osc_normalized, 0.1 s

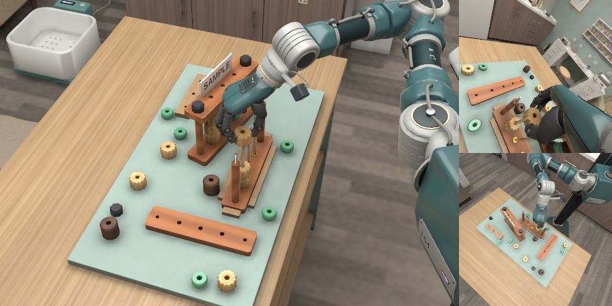R 350 -376 195, 0 0 -100, 100 0 0, 32, tips 15 21 124, 24 69 126, 6 68 125, -10 42 56, -22 41 52. Base. Camera 553 494 1064, -14 -68 -72, -98 20 0

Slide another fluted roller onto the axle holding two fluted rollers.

[-0.001, 0.000, -0.011, 0.000, 0.000, 0.000, 0.63, 0.000, 0.000, 0.000, 0.000, 0.000, 0.000, 0.000, 0.000, 0.000, 0.000, 0.000, 0.000, 0.000, 0.000, 0.000, 0.000, 0.000, 0.000]
